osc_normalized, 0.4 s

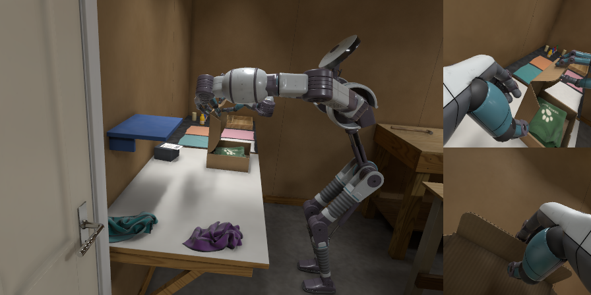R 734 64 1175, 88 -3 -48, 48 -3 88, 26, tips 21 35 153, 30 81 155, 6 82 155. L 767 327 1190, -45 -54 -71, -77 64 0, 47, tips 21 -24 153, 30 -92 154, 6 -92 155. Base. Camera 645 1820 1509, 4 -95 -32, -100 -7 7

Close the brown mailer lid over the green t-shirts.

[-0.062, 0.010, 0.042, 0.000, 0.000, 0.000, 0.19, -0.001, -0.058, 0.000, 0.000, 0.058, 0.000, 0.000, 0.056, 0.000, 0.000, 0.000, 0.000, 0.000, 0.000, 0.000, 0.21, 0.000, 0.000, 0.000, 0.000, 0.000, 0.000, 0.000, 0.000, 0.000, 0.000, 0.000, 0.000]
